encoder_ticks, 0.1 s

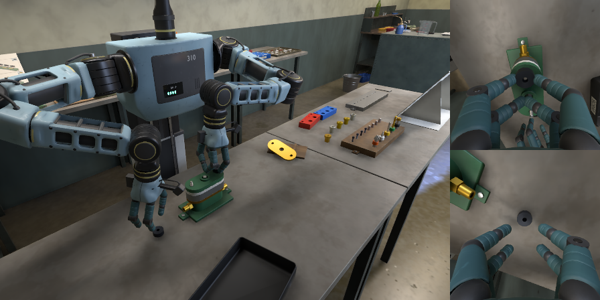R joints 102 76 -123 134 -100 79 -66, 315 -280 61, -10 -7 -99, 56 -83 0, 39, tips 18 -28 131, 19 27 131, -19 26 131, -19 -27 131. L joints 72 11 -82 110 -105 94 87, 321 -68 117, -2 -11 -99, 99 -17 0, 21, tips 19 18 130, 19 -18 130, -19 -5 126, -19 5 126. Torso joints 735. Base. Camera 834 -503 554, -63 60 -49, 70 72 -2
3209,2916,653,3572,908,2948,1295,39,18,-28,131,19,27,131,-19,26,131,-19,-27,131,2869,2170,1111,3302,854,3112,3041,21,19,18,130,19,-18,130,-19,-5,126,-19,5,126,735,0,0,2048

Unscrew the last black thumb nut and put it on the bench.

3208,2916,652,3573,907,2948,1296,39,18,-27,131,19,27,131,-19,27,131,-19,-27,131,2844,2165,1129,3315,789,3147,3445,6,19,-10,115,19,24,101,-19,23,105,-19,-23,105,735,0,0,2048
